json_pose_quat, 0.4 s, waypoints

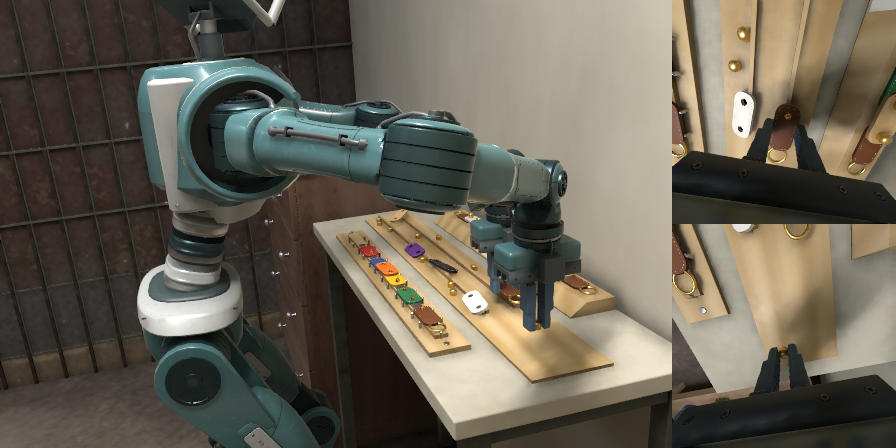R 427 -324 865, 0 0 -100, 100 0 0, 13. L 477 -141 841, 0 -2 -100, 100 -8 0, 31. Base. Camera -9 -1038 1283, 20 94 -29, 97 -23 -9
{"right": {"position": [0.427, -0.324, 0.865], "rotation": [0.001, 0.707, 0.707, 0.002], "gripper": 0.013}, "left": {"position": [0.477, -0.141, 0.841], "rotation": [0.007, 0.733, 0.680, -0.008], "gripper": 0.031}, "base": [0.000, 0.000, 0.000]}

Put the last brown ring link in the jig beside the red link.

{"right": {"position": [0.401, -0.243, 0.864], "rotation": [0.000, 0.708, 0.707, 0.001], "gripper": 0.000}, "left": {"position": [0.452, -0.070, 0.864], "rotation": [0.009, 0.880, 0.475, -0.004], "gripper": 0.001}}
